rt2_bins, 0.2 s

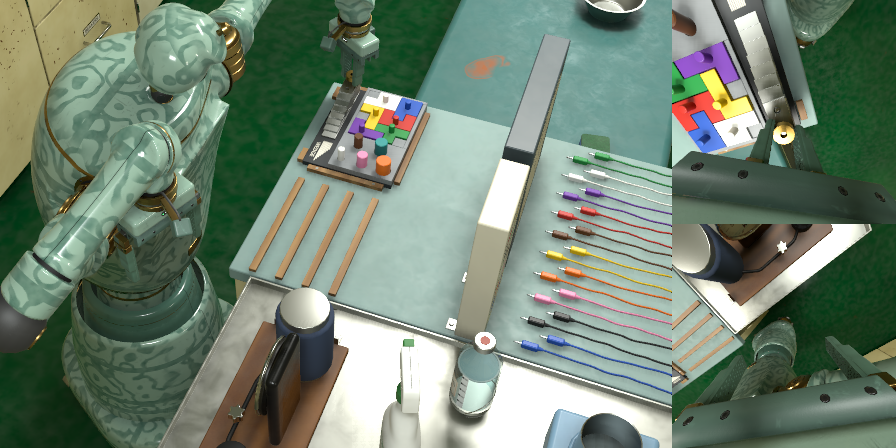R 295 -299 267, 0 0 -100, -37 -93 0, 110. L 342 415 67, 0 0 -100, -85 52 0, 26. Base. Camera 829 -1051 1359, -22 62 -75, 94 35 2

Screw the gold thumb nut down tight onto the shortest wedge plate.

0 128 128 128 128 128 128 0 127 128 128 129 127 44 255 128 128 128
